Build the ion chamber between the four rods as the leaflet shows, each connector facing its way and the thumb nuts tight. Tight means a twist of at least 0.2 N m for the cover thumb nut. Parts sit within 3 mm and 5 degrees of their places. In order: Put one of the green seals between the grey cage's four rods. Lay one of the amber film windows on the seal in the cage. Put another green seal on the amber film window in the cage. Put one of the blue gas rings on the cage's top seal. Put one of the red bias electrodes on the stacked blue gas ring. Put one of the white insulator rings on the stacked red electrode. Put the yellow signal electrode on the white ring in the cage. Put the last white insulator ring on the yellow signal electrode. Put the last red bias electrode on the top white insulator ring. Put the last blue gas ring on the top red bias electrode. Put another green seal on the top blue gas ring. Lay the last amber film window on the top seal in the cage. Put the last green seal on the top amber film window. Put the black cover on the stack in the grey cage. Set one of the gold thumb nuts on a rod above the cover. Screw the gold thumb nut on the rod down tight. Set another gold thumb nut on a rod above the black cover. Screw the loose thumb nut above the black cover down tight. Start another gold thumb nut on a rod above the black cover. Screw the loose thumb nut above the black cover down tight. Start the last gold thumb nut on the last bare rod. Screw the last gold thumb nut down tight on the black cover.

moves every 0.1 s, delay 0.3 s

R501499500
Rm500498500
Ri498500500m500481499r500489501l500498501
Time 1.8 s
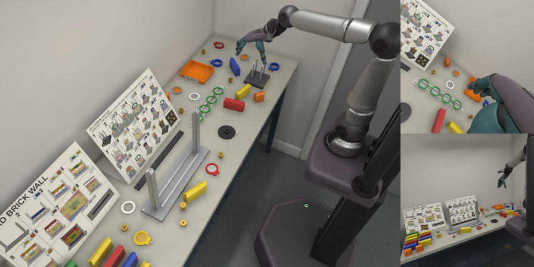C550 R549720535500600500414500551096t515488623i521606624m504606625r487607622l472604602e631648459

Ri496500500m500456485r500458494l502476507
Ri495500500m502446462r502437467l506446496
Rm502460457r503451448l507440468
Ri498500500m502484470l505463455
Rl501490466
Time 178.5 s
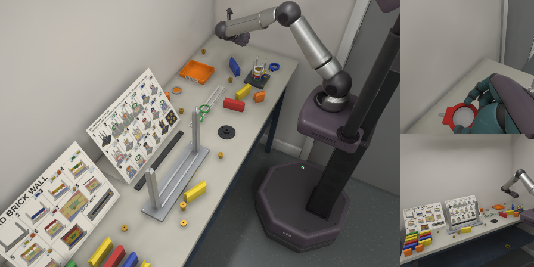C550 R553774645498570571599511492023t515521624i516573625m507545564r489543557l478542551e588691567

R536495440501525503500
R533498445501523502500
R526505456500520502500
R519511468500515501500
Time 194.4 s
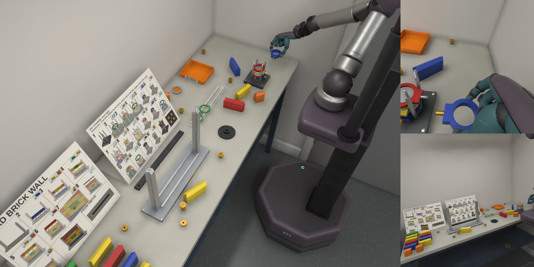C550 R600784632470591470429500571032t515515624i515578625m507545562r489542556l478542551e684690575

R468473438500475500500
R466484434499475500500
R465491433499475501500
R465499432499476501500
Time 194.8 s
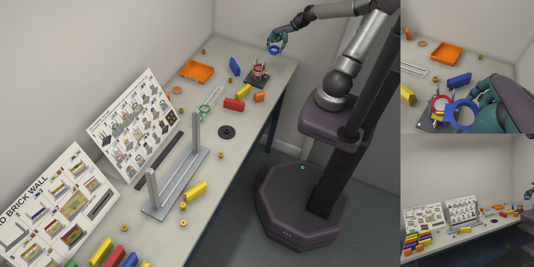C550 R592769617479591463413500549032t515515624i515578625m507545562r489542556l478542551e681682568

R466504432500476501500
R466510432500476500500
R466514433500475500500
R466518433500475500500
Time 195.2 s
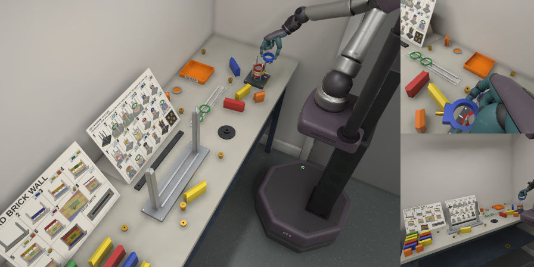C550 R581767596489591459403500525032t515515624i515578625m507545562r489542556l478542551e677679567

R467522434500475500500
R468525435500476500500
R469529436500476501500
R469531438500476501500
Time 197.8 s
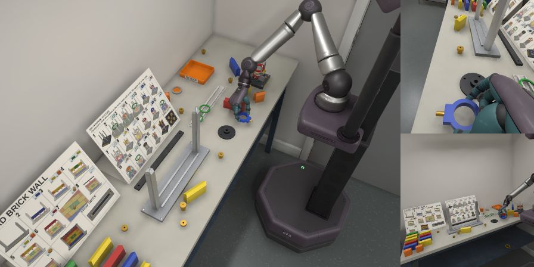C550 R549805534527591467423500436032t514515624i515578625m507545562r490543556l478542551e618705598

R502523498
R502522499t502523496i502478496
R501516499500500501500t501508499i501492499
Rt500499500i500501500
R501503499t500497500i500503500
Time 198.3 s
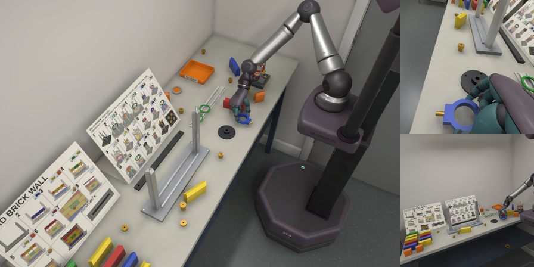C550 R549808533527591467423500436032t514515624i515578625m507545562r490543556l478542551e617708599

Rt500495500i500505500
Rt500492500i500508500m500499505r500498503l501499504
Rt501495500i500504500m500498507r500499503l500499503
Rm500498507r500498506l501498506
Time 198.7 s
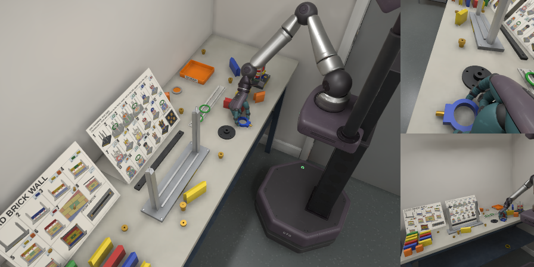C550 R549812533527591467423500436035t514513624i515581625m507545562r490543556l478542551e616711600

Rt501500500m500500506r500500504l500499503
Rm500500505r500500504l500500503
Rt500501500r500500502l500500502
Rr500500502l501499502
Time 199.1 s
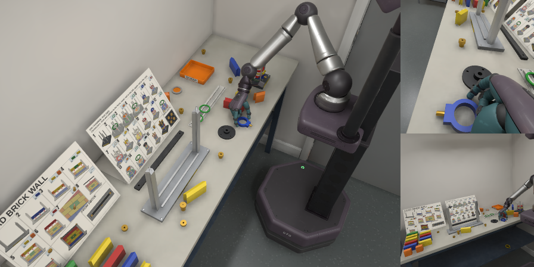C550 R549813533526591467423500436043t515507624i515586625m507543569r490541560l478540555e616711600

Rr500500502l501500501
Rl501500501
Rr500499501
R501498500
R501488500500501500500
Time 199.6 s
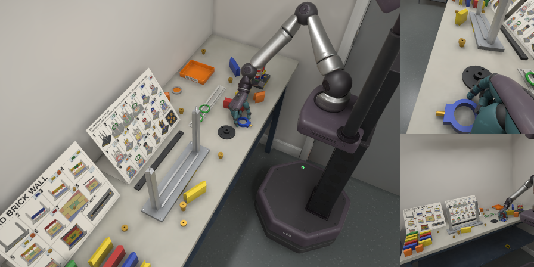C550 R549813533526591467423500436043t515508624i515586625m507543574r490541565l479539559e616711600

R501478500500503500500
R501472501499509499500
R501471501498515499500
R499472503497521498500
R497472504497524499500
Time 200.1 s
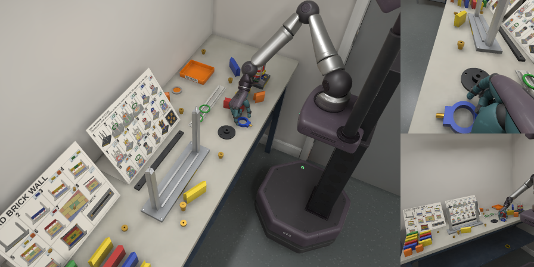C550 R549809533526591467422500438042t515508624i515586625m507543574r490540566l479539559e617709599

R495474506497526499500
R493475506497526499500
R490477508497526499500
R487479509497526499500
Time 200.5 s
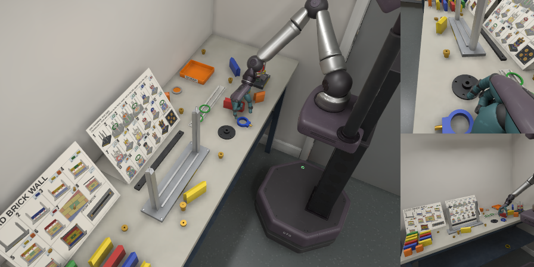C550 R548800534519589460410499456042t515508624i515586625m507543574r490540566l479539559e624701597

R485482511497527499500
R484485511497527500500
R482487512497527500500
R481489512497526500500
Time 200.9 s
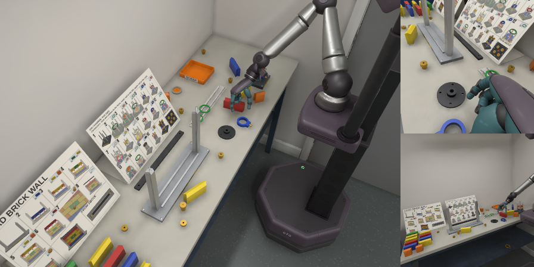C550 R545793536508588453402500483042t515508624i515586625m507543574r490540566l479539559e630694593

R480492513497526500500
R480494513497526501500
R480495513497527501500
R480496512497527501500
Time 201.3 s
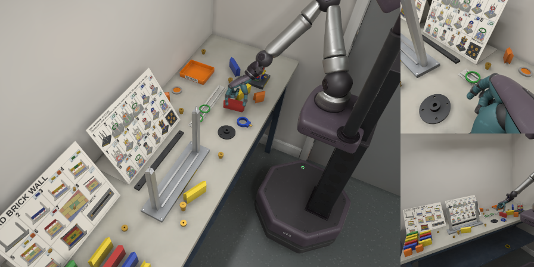C550 R538789540494586450401500511042t515508624i515586625m507543574r490540566l479539559e631688589

R479498512497527501500
R479499512498527502500
R479500512498527502500
R479499512498527502500
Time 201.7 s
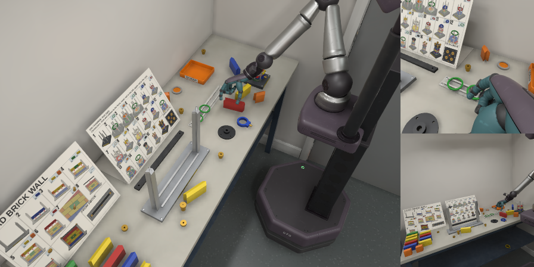C550 R531788544479584450408500539042t515508624i515586625m507543574r490540566l479539559e628685586

R479499512498526502500
R480499510498526502500
R491500505498526502500
R503500498499527502500e478499488
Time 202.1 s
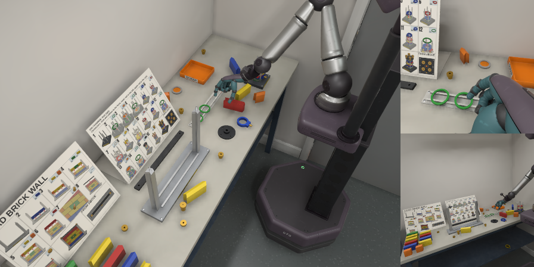C550 R524788548464582456423500563042t515508624i515586625m507543574r490540566l479539559e621683582

R515500491499527503500
R522500487499527503500
R526500485499527503500
R527500484499527502500
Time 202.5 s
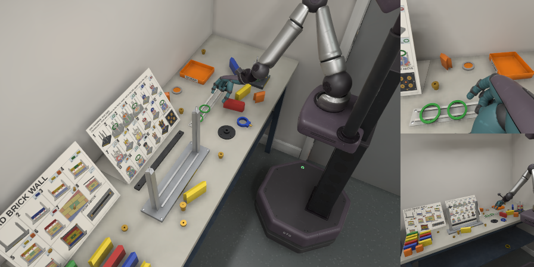C550 R520788550451581466443500582042t515508624i515586625m507543574r490540566l479539559e614683578

R528500484499526503500
R528500483499526503500
R528502483500526503500
R527502483500527503500
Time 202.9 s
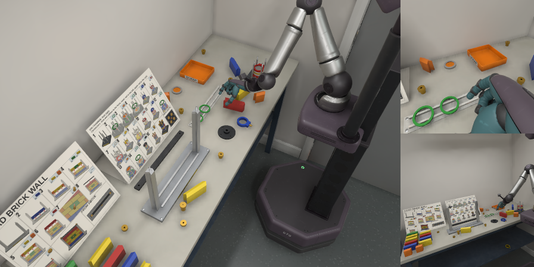C550 R527788546441579481469500595042t515508624i515586625m507543574r490540566l479539559e607682574

R526503483500527502500
R526504483500527503500
R525506483500527503500
R525508483501526503500e460525478
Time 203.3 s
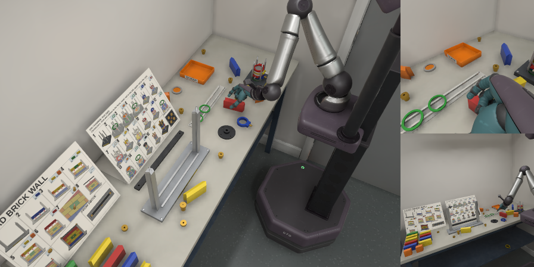C550 R535788542435576498497500600042t515508624i515586625m507543574r490540566l479539559e597684568

R523510484501526503500
R522513484501526502500
R520516486501527502500e467521468
R518518487501527502500e471517464
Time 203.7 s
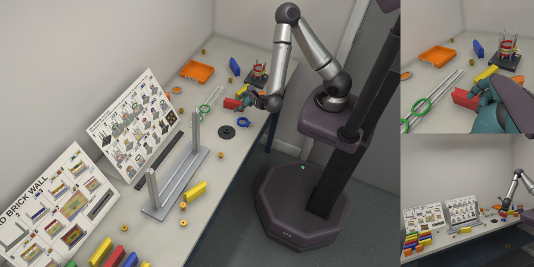C550 R542790537435574517525500597042t515508624i515586625m507543574r490540566l479539559e585690561

R514520489502526502500e475514463
R510521491502524502500e478515466
R506519495501520502500e483514475
R504515497501516502500
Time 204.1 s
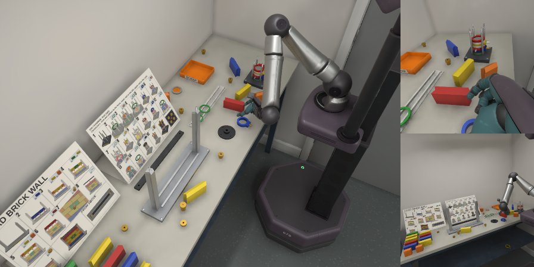C550 R548795534441573535552500586042t515508624i515586625m507543574r490540566l479539559e574697553

R503510499
R502505499
R501502500500502500500
hold
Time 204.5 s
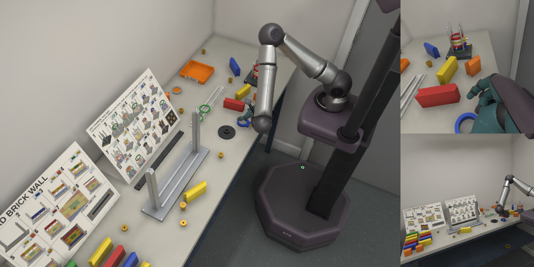C550 R550800532448571548569500573042t515508624i515586625m507543574r490540566l479539559e568701544

hold
hold
R501507500
R500516501
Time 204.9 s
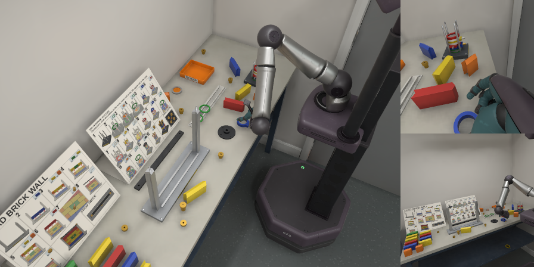C550 R550801532450571550571500571042t515508624i515586625m507543574r490540566l479539559e567703543

R500523501
R500526500
R500524500
R501521500
hold
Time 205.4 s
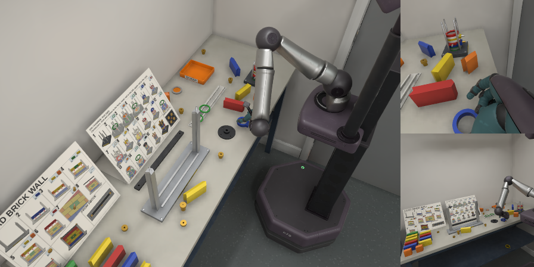C550 R550805532450571550571500571042t515508624i515586625m507543574r490540566l479539559e565706542

hold
hold
R502501500t500504500i500495500
hold
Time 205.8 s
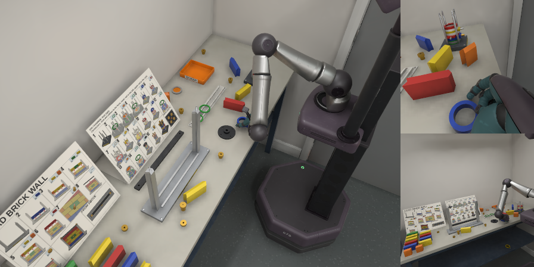C550 R550812532450570550571500571042t515508624i515586625m507543574r490540566l479539559e562711541

Rt500504500i500495500
Rt500504500i500495500
Ri500495500
Rt500503500i500499500
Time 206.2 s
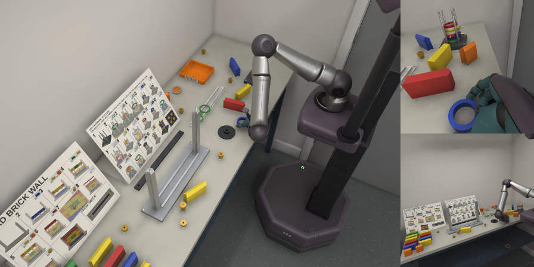C550 R550813532450571550571500571038t515510624i515582625m507543574r490540566l479539559e562712541

Rt500509499i501491499m500500499
Rt501520497i502480496m500500497r500500497l500500498
R501499501t502528494i503471493
Rm500500497r500500497l501500497
Rt502530494i504470493m500500497r500500497
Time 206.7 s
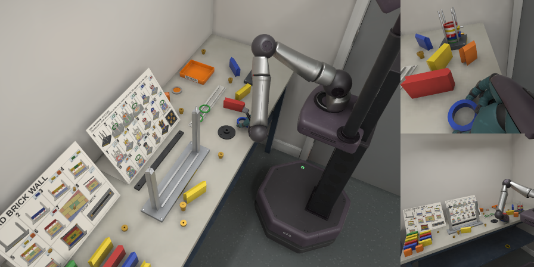C550 R550813532450571550571500571033t515513624i515579625m507543574r490540566l479539559e562712541

Rm500500497l501501498
Rt502530493m500500497r500500497l500500498
hold
Rm500500497r500501497l500500498
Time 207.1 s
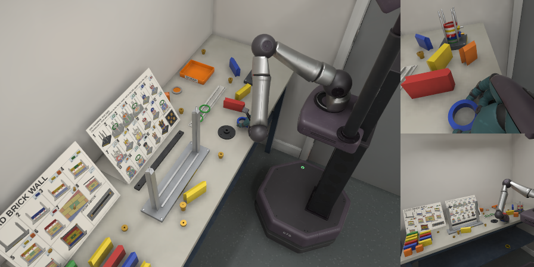C550 R550813532450571550571500571031t515514624i514577625m507543570r490540562l479539556e562712541

R501497500
R501487500m500500497r500501498l500501498
R502474502
R504460509499500501500e521466516
R507449519498499502500t503529493m500501499r500501499l500501499e533455525
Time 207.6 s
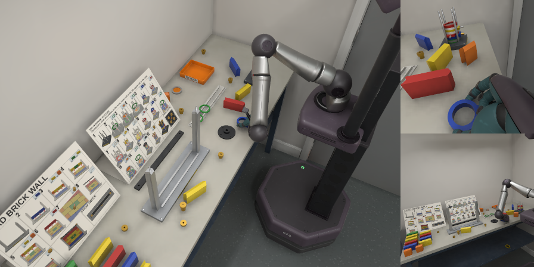C550 R550813532450571550571500571031t515515624i515577625m507543565r490541558l479540553e562712541

R512446532498499502500
R516447544497499503500
R519451553m500501500r499501499
R521456558498499503500
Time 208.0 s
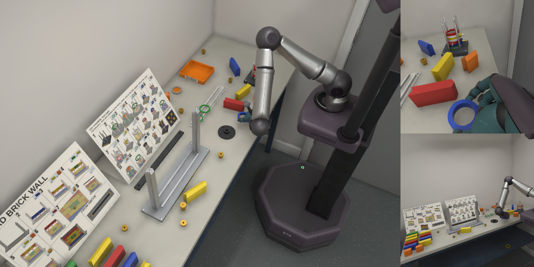C550 R550803534449571549571501571031t515515624i515577625m507544563r490541557l478541552e567703545

R522461562498499503500
R523465564498499503500e585452519
R524469567498499503500e587457510
R525474568498499503500e586462499
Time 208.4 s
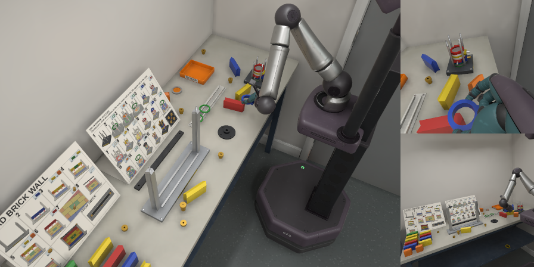C550 R555787549447571546570505571032t515515624i515577625m507545563r490543556l478541551e586685555

R525478569498499502500e580467488
R526483570497499502500e571473480
R526487571497499502500
R526491571497499503500
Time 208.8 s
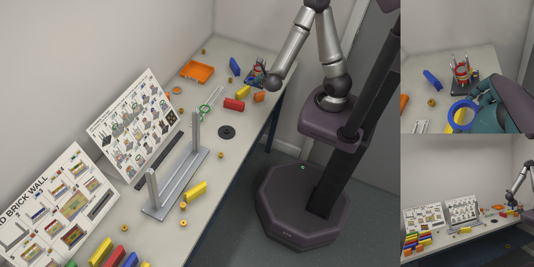C550 R562777569444570544569510572032t515515624i515577626m507545563r489543556l478541551e612671559

R525495568
R523499563498499502500
R519505551498499502500
R514510538
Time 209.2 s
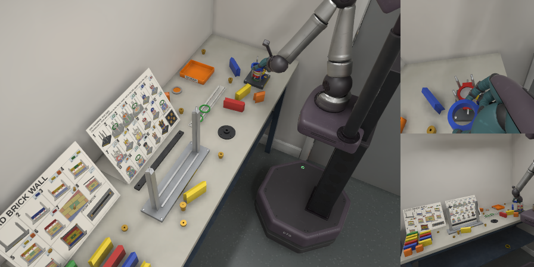C550 R570773590442570541567514573032t515515624i515577626m507545563r489543556l478541551e632664553

R509509523
hold
hold
hold
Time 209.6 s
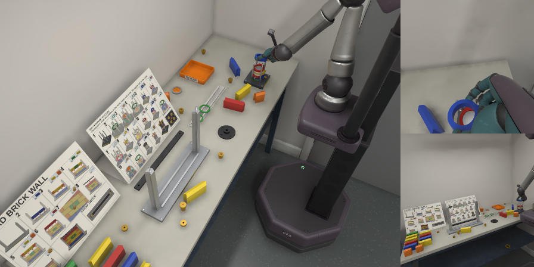C550 R576774607440570538566517573032t515515624i515577626m507545563r489543556l478541551e638663554

hold
R500504500499501499500
R500509500498502499500e498506515
R500513499
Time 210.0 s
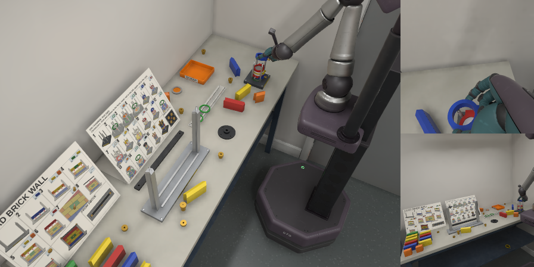C550 R577775610439570538566518573032t515515624i515577626m507545563r489543556l478541551e639664556

R500514499
R500513499
R500511499
R500510499
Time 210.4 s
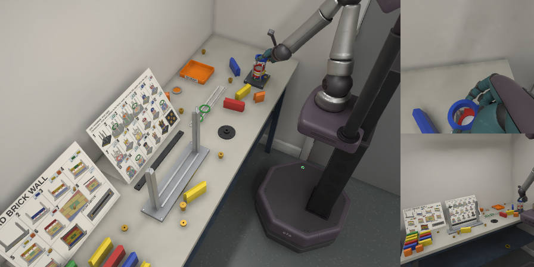C550 R577778610440571538567518572032t515515624i515577626m507545563r489543556l478541551e638666559

R501508499
R501506499
R501504500
R502502501
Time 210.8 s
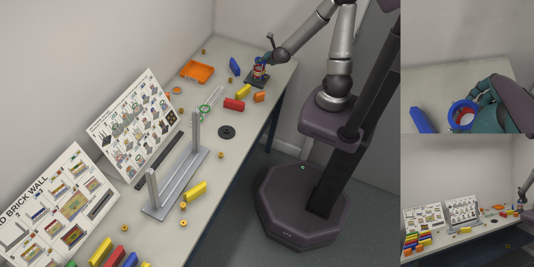C550 R576782610441571538567518572032t515515624i515577626m507545563r489543556l478541551e637668565

hold
R502501501
hold
R502503500
